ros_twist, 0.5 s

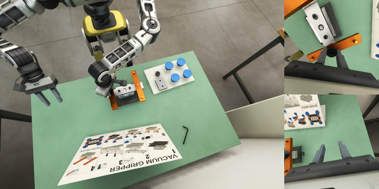R 491 -318 187, 58 2 -82, 4 -100 0, 43. L 490 -72 123, 0 0 -100, 79 -62 0, 30. Base. Camera 758 -6 762, -30 13 -94, 30 95 4

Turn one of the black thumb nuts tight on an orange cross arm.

right_twist: {linear: {x: 0.000, y: 0.000, z: 0.000}, angular: {x: 0.00, y: 0.00, z: 0.00}}
right_gripper: {position: 0.043}
left_twist: {linear: {x: 0.000, y: 0.001, z: 0.000}, angular: {x: 0.00, y: 0.00, z: -1.74}}
left_gripper: {position: 0.000}
cmd_vel: {linear: {x: 0.000, y: 0.000}, angular: {z: 0.000}}
